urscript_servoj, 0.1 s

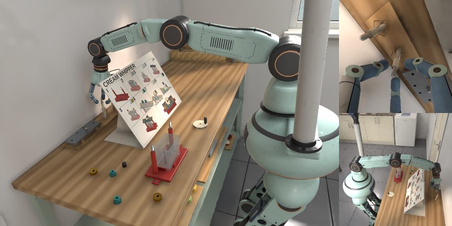R joints -2 68 34 0 63 -116, 745 27 925, 18 1 -98, -47 88 -8, 33, tips 0 -22 147, 23 13 146, -22 13 147. Torso joints 311. Base. Camera 5 855 1421, 38 -79 -49, -91 -40 -7
servoj([-0.0365, 1.1814, 0.5881, -0.0040, 1.0972, -2.0291])
rq_move(195)
set_thumb([0.000, -0.022, 0.147])
set_index([0.023, 0.013, 0.146])
set_middle([-0.022, 0.013, 0.147])
set_torso([0.311])
set_base([0.000, 0.000, 0.0000])

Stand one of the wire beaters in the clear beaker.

servoj([-0.0377, 1.2163, 0.5551, -0.0044, 1.0929, -2.0275])
rq_move(211)
set_thumb([0.000, -0.016, 0.147])
set_index([0.019, 0.011, 0.146])
set_middle([-0.018, 0.011, 0.147])
